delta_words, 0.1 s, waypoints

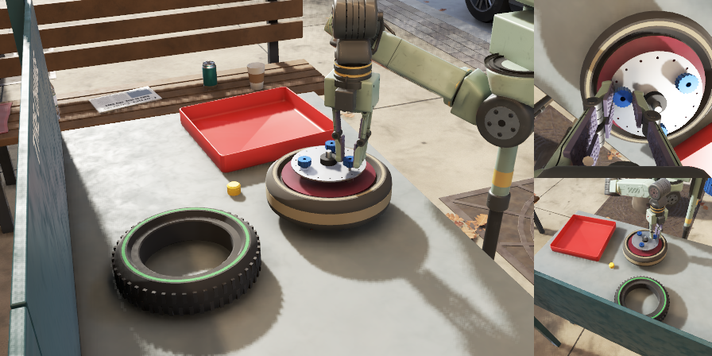R 131 529 1020, 0 100 0, -92 0 40, 23. Camera 1547, -2 49 87, 100 4 0

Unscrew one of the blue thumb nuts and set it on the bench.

R up 12 near 1 cw 1 close 10
